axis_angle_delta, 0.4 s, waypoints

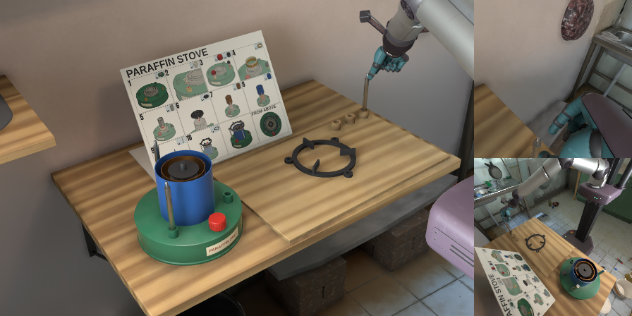R 768 -297 153, 38 19 -91, 44 -90 0, 13, tips 15 28 124, 15 67 125, 6 44 74, -10 41 66, -21 39 59. Base. Camera -318 747 868, 73 -40 -56, -51 -86 -4

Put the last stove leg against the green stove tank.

position: 1.3 0.7 -3.7; rotation: -0.26 -0.96 -0.04 0.3; gripper: 0.5; thumb: 0.0 0.5 0.0; index: 0.0 -0.5 0.0; middle: 0.0 0.0 0.1; ring: 0.0 0.0 0.0; little: 0.0 0.0 0.0
base: 0.0 0.0 0.0
